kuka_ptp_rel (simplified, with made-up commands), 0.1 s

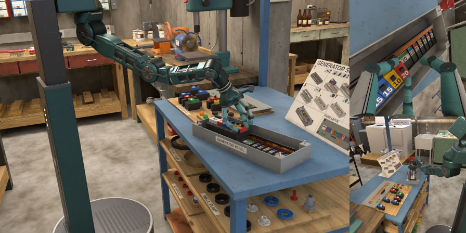R joints 56 57 43 24 -76 74, 471 -568 85, 7 -58 -81, -79 -53 31, 52, tips 0 -31 155, 34 20 153, -27 16 154. Torso joints 602. Base. Camera -309 -1545 576, 42 84 -34, 88 -47 -6

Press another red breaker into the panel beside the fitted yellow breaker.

PTP_REL {A1 0.01, A2 -0.25, A3 0.62, A4 -0.03, A5 -0.31, A6 0.14}
GRIP(36.9)
SET_thumb({thumb_x 0.0, thumb_y -2.4, thumb_z 0.6})
